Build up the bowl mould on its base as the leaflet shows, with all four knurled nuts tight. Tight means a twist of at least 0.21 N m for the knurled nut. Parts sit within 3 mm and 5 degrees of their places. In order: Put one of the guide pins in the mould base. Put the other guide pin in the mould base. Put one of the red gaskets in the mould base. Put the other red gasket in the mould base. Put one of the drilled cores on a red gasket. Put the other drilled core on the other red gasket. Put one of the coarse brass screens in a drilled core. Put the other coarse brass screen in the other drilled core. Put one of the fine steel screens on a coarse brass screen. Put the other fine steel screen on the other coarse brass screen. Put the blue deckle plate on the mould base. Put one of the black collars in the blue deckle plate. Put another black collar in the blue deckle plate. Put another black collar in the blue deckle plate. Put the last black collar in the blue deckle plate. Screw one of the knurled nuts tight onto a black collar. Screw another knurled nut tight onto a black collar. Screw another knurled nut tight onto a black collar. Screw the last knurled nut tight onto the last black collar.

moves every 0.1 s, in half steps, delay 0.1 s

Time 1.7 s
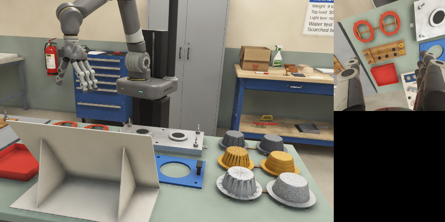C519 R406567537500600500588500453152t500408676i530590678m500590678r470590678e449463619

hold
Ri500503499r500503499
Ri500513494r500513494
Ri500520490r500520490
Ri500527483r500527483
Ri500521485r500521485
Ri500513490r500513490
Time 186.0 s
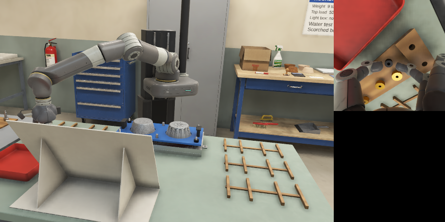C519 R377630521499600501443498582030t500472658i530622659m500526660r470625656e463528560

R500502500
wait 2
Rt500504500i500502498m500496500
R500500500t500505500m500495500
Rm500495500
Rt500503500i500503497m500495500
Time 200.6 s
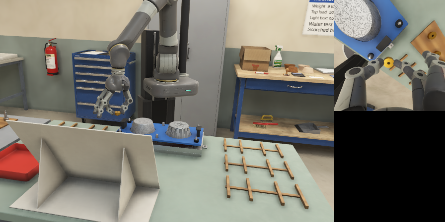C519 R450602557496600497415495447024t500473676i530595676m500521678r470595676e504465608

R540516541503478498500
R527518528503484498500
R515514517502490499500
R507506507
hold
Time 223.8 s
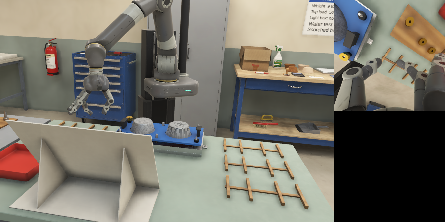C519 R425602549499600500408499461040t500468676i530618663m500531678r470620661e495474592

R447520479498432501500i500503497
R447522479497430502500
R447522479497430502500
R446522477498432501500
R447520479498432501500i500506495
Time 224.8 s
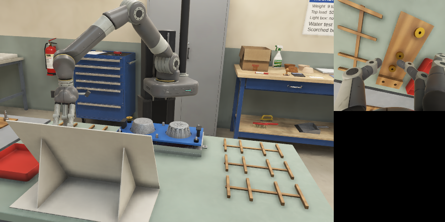C519 R395614537501600498518498402040t500468676i530620661m500531678r470620661e464490586

R450522480497434499500i500504496
R456522483498442501500
R464520484498452501500i500503497
R475518490498468501500
R485514495498482501500i500505496
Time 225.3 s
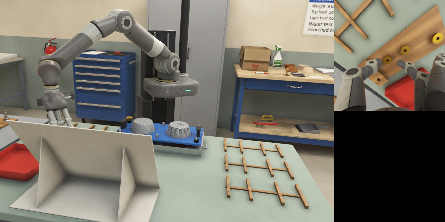C519 R383620532503600498566497425040t500468676i530622660m500531678r470620661e450501586

R493508497498492501500
Ri500502498
hold
hold
R501510502
R501520502
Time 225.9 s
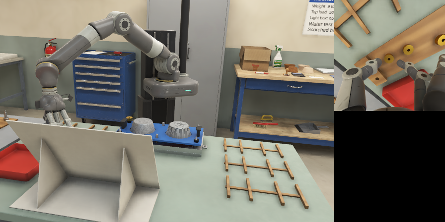C519 R382622532502600497570496429040t500468676i530625657m500531678r470620661e448503586

R501522502
R500516500
R503512501
R500508500
R500504500
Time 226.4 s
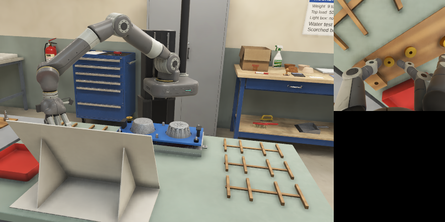C519 R382626532502600497570496429040t500468676i530625657m500531678r470620661e447505585

hold
hold
R500502500t500505500m500496500
hold
Rt500505500m500496500
Rt500505500m500496500
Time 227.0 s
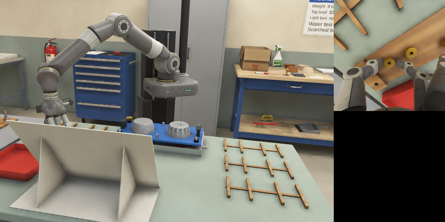C519 R382627532502600497570497429034t500470676i530625657m500528678r470620661e447506585

Rt500505500m500496500
Rt500505500m500496500
Rt500501500m500496500
Rt500503499i500499501m500497499r500504497
Rt500505498i500495505m500492497r500501499
Rt500508497i500493506m500489496r500496503
Ri500492507r500492506
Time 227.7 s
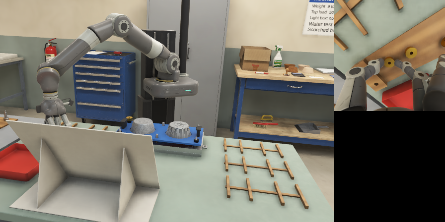C519 R382627532502600497570497429026t500474676i530624658m500523678r470622659e447506585

Rt500508498i500491507r500492506
Ri500493505m500489497r500492506
R500490500i500494504r500492505
R502476499i500495503r500492505
R507460500500498500500i500495503r500492505
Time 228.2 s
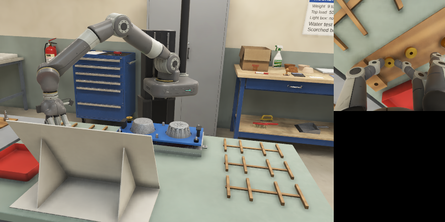C519 R382627532502600497570497429024t500475676i530611668m500523678r470612667e447505585

R518452498500494500500i500495503r500492505
R543450494500488500500i500495503r500493504
R570452492502482499500
R588452490502476499500i500497502
R596452487500474500500e561444511
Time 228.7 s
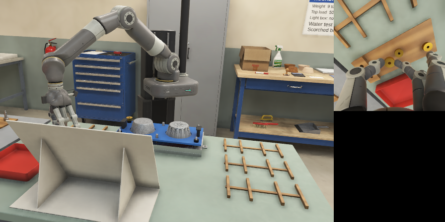C519 R391615531502600498576497436024t500476676i530603673m500523678r470599675e454495588

R600454487500472500500r500498501
R601456489502472499500i500500499
R603462488502472499500
R605470487502472499500i500499500
R607484487502472499500i500496502r500499500
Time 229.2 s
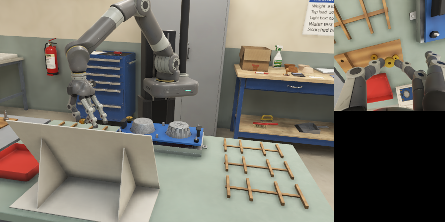C519 R418603527502600498591497458024t500476676i530601674m500523678r470597676e470481593

R607496487502470499500i500495503
R606500485502470499500
R607500487501472497500i500498501r500498500
R609500486501472497500
R607498487502470499500
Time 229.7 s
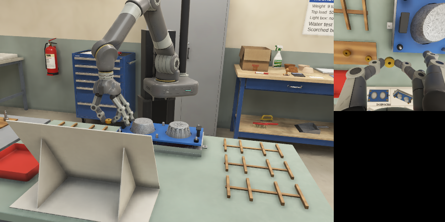C519 R448601524503600499599497484024t500476676i530596676m500523678r470595676e482474596

R607498487500470500500
R607500487500470500500
R607500487500470500500
R607500487501472497500
R607500487501472497500
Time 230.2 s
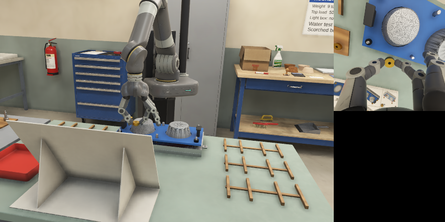C519 R478601520502600500599498513024t500476676i530596676m500523678r470594676e492472597

R607500487500470500500
R607500487500470500500
R607500487501470497500
R607500487501472497500
R606500485499472498500
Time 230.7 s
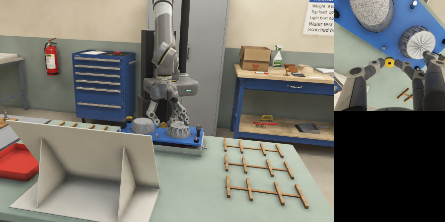C519 R508601516503600502591497540024t500476676i530596676m500523678r470594676e499472594

R605506487500470500500
R601512489500472500500
R588518490499476498500
R573520492499480498500
R546518495499488498500
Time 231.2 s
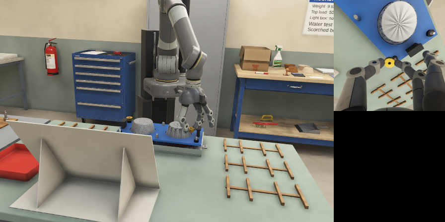C519 R533603513502600503579496561024t500476676i530596676m500523678r470594676e507476587

R527514497499494498500
R512508500
R503502501500498500500
hold
hold
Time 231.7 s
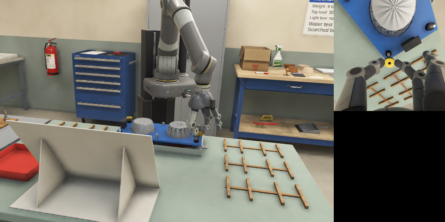C519 R543607512503600503573496568024t500476676i530596676m500523678r470594676e510479583

R490504506
R481506512498502501500
R485506510
R496506505
R500508500
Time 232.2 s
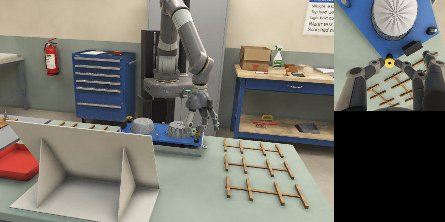C519 R540608514502600502574497568024t500476676i530596676m500523678r470594676e509478585

R500508500
R500508500497498502500
R501510502496498505500
R501510502498500504500
R499508498498506501500
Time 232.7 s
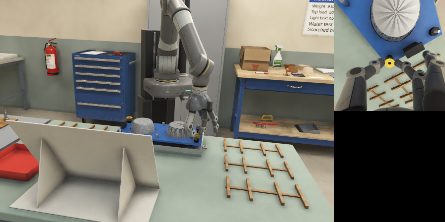C519 R540610514501600501573499568024t500476676i530596676m500523678r470594676e510478584

R497504499500534500500
R500502500500564500500
R499502498500578500500
R499502498500576500500
R499502498498548501500
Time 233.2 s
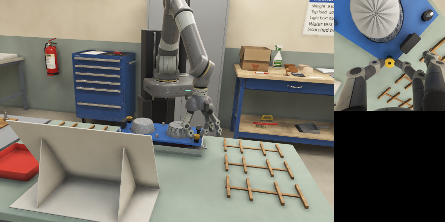C519 R540611514500600500594500534024t500476676i530596676m500523678r470594676e513478585

hold
hold
hold
R514504508t500503499m500494498
R527504521t500499500m500499500
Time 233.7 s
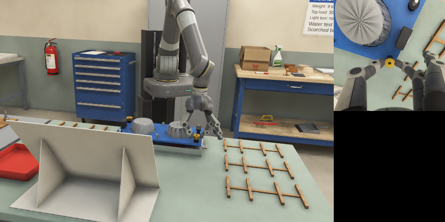C519 R540611514500600499599500514024t500476676i530596676m500523678r470594676e515478585

R528504534m500503501
R519504538t500503499
R477502519
R439500496502500499500t500504499i500502499m500501500r500502499
R453500477i500511494r500511495
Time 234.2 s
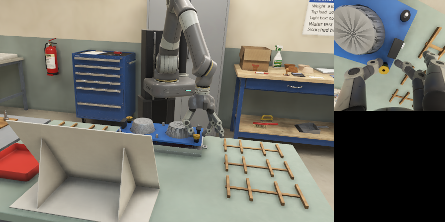C519 R542612520499600499599501514029t500472676i530596676m500524678r470594676e516475589

R494500468i500517490r500520489
R515500460i500516490r500518489
R507500451i500511493r500511493
R492502453m500492499
R492500460m500490498
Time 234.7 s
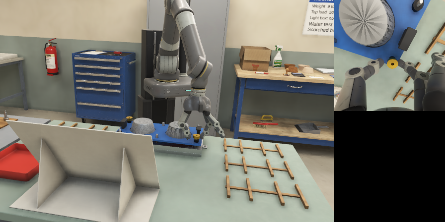C519 R538612513500600500599500514036t500473676i530615665m500532679r470614665e514479584

R532500483m500489497
R567500505i500501499m500492498
R550500523i500504496m500501500r500504497
R507498534i500505496r500506495
R486500542i500503497
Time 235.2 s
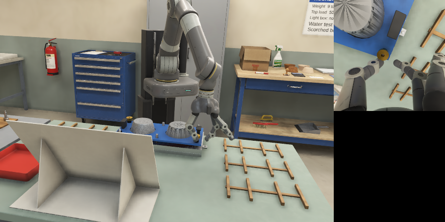C519 R546612509500600500599500514027t500471676i530616664m500521677r470617663e518481582

R494500551i500503497r500503497
R510500550t500507498i500504496
R510502543t500510497
R474500519t500511497
R436498495t500510497
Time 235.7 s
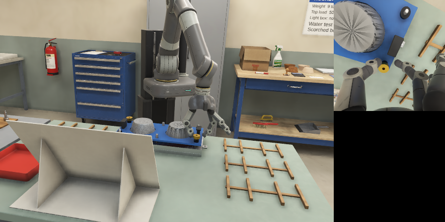C519 R544612520500600500599500514032t500468677i530621659m500524678r470622659e517476588

R450500477t500503500i500501499r500501500
R494502468t500498501i500501499r500502499
R515500460m500499500
R507500451i500501499
R492502453m500493499
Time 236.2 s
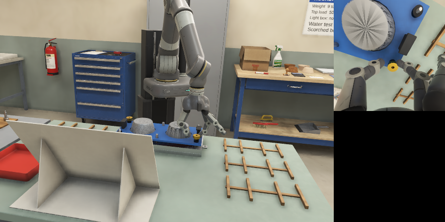C519 R538612515500600500599500514033t500475675i530623658m500531679r470624658e514477585

R493500459t500499500m500490498
R531500481m500489498
R567500505
R548500524m500499500
R507500534i500501500m500502500
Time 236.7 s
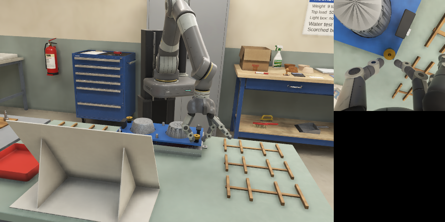C519 R544612508500600500599500513026t500473676i530624657m500522678r470624658e517481581

R486502542
R494502551m500502500
R510500550t500506499
R510500543t500510498
R474500519t500511498
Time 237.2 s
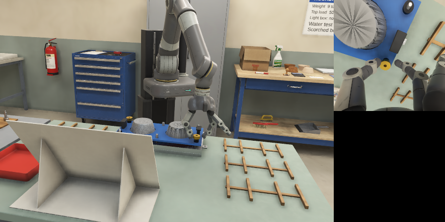C519 R543612518500600500599500513036t500465677i530625657m500524678r470624658e516477586

R436500495t500510498
R450500477t500503499
R494500468t500499500r500501499
R515500460t500497501
R508500453
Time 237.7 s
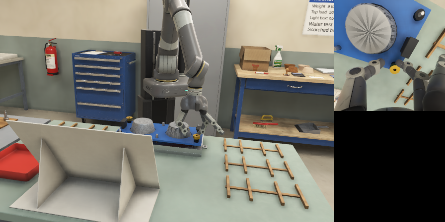C519 R536612518501600501599499514030t500476675i530625657m500529679r470624657e513477586

R490502454m500492499
R492500460t500499500m500490498
R531500481m500488498
R567500505
R550500523m500499500
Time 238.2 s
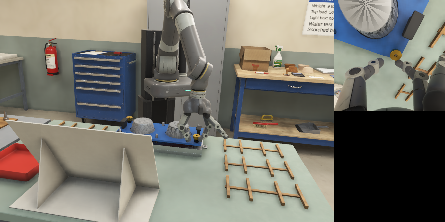C519 R539612507500600500599500513027t500473676i530625657m500524678r470625657e515481581

R507500534m500503500
R486502542
R494502551t500504499
R510500550t500507498
R510500543t500510498
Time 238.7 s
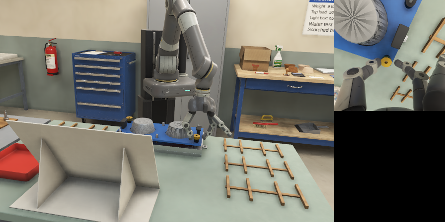C519 R543612515500600499599500514035t500466677i530625657m500524678r470625657e516478585

R474500519t500511497
R436500495t500510498
R452500476t500503499
R493500466t500498501
R513500461m500499500
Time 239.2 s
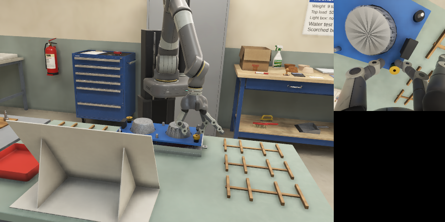C519 R535612519500600500599500514027t500476675i530625657m500526678r470625657e513476587

R506500454
R492502453m500492499
R493500459t500499500m500489498
R532500483m500488498e524512490
R567500505
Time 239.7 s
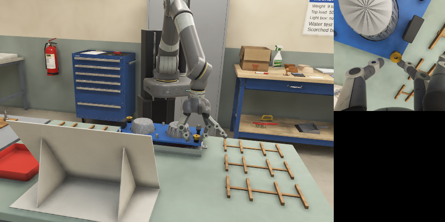C519 R537612508500600500599500514031t500474676i530625657m500528679r470625657e514481581

R550500523m500501500
R503500531
R473502533
R471502530
R485500514t500504499m500501500
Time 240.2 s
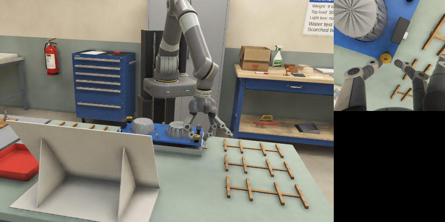C519 R542612512500600500599500514031t500470677i530625657m500524678r470625657e517479583

R495500503t500504499
hold
hold
hold
R486500490
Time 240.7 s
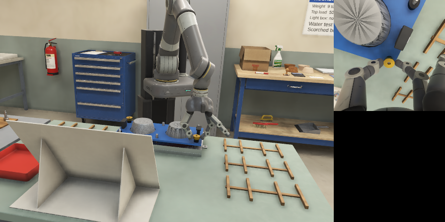C519 R541612514500600500599500514029t500473676i530625657m500525678r470625657e516478585

R476500480
R476500470
R489500464t500499500m500494499
R531502481m500492498
R564502505
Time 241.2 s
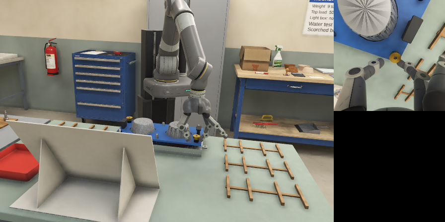C519 R537612508500600500599500514031t500474676i530625657m500528679r470625657e515481581

R547500523m500499500
R504498533
R486500542
R494502551m500501500
R510500550t500507499
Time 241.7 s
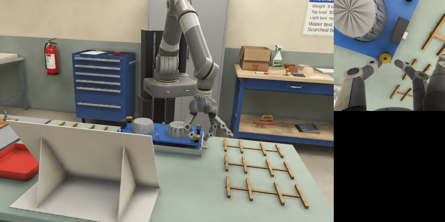C519 R543613512500600499599500514034t500467677i530625657m500524678r470625657e517479584

R510500543t500510498
R472500520t500512498
R436500495t500510498
R452500476t500503499
R494500468t500498500
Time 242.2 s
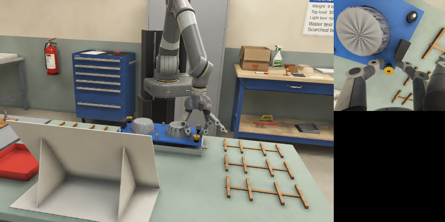C519 R538613520500600500599500514027t500475676i530625657m500525678r470625657e514476588

R513500461m500498500
R506500454
R493500455m500492499
R495500461m500489498
R531500481m500488497
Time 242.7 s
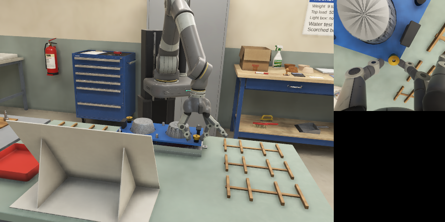C519 R538613510500600500599500514035t500474675i530625657m500532680r470625657e514480582

R566502504m500493498
R548500524m500501500
R507500534m500503501
R486500542t500501500m500503501
R492500552
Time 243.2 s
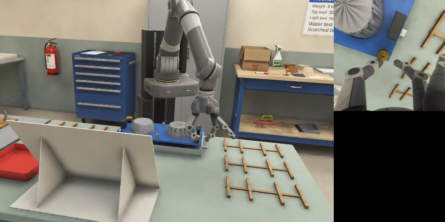C519 R545613510500600499599500514030t500470676i530625657m500523678r470625657e518480582

R510500550t500507499
R510502543t500510498m500501500
R472500520t500511498
R436500495t500510498
R452500476t500503499
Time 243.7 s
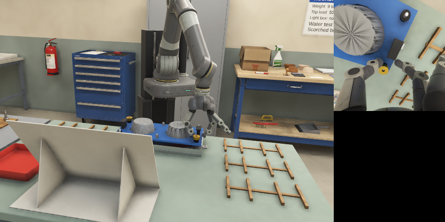C519 R544613521500600500599500514031t500470677i530625657m500525678r470625657e516476588

R494500468t500499500
R513500461t500497501
R506500454m500495499
R492502453t500498500m500492498
R493500459m500489498
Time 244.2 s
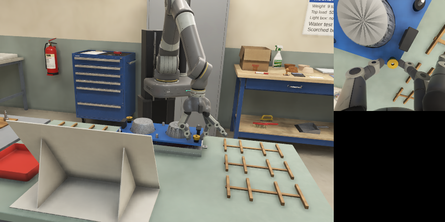C519 R538613513500600500599500514035t500474676i530625657m500532680r470625657e514479584

R531500481m500488497
R567500505
R548500524m500501500
R505500535m500503501
R485500540
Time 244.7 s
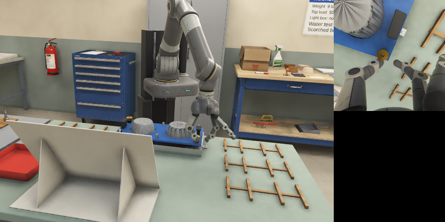C519 R546613509500600500599500514027t500472676i530625657m500521677r470625657e518481581

R489502550m500502501
R505500549t500506499
R507500541t500509498m500501500
R477500519t500510498
R447500498t500510498
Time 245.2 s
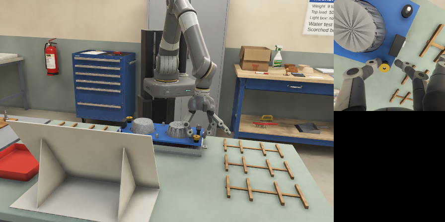C519 R543613519500600500599500514033t500468677i530625657m500525678r470625657e517477587

R460500480t500503500
R495500470t500499500
R510500463t500497501
R506500454
R495500458m500494499
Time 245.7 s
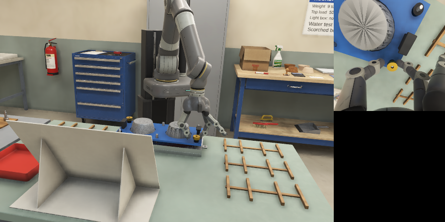C519 R538613515500600500599500514032t500475676i530625657m500530679r470625657e514478585

R495500465t500499500m500491498
R527500483m500491498
R554500504
R540500520m500500501
R504500528m500502501
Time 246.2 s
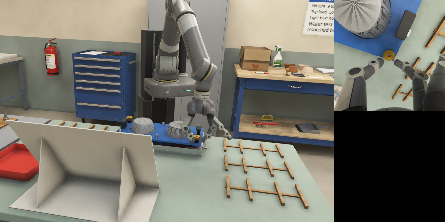C519 R543613509500600500599500513026t500473676i530625657m500523677r470625657e517482581

R480500529
R476500529m500501500
R486498516t500503499
Rt500504499
hold
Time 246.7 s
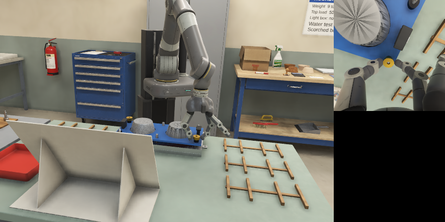C519 R541613514500600500599500514030t500471676i530625657m500524678r470625657e516479584

hold
hold
R500500500500502500500t500501500m500494500
R500500500500504500500t500501500
Rm500499500
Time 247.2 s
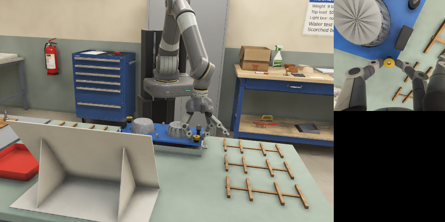C519 R541613514500600500599500513028t500473676i530625657m500524678r470625657e516479584

Rt500512496i500498502m500484493r500496503
Rt500522492i500495504m500469485r500493506
Rt500530487i500491507m500458477r500493506
Rt500528487i500492506r500492506
Rt500529487i500492506m500458477r500492506
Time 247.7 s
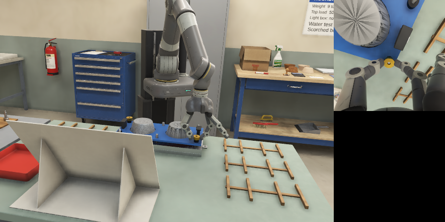C519 R541613514500600500599500512023t500475675i530619662m500521678r470619662e516479584

Ri500492505r500492506
Ri500492505r500492505
Ri500492505r500492505
Ri500492505r500492505
Ri500492505r500492505
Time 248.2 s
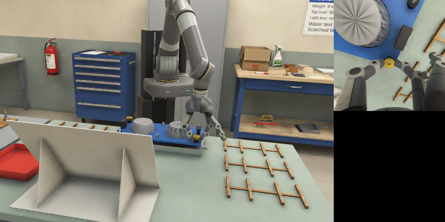C519 R541613514500600500599500512022t500476675i530607670m500521678r470607670e516479584

Ri500492504r500494503
hold
hold
Ri500497501r500497501
R501498502
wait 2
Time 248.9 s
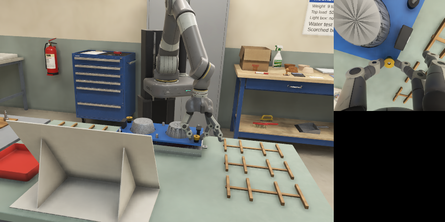C519 R541613514500600500599500512022t500476675i530595676m500521678r470596676e516479584

R501498502500512500500
R501498502500532500500
R501498502500544500500
R501498502500550500500
R501498502500552500500
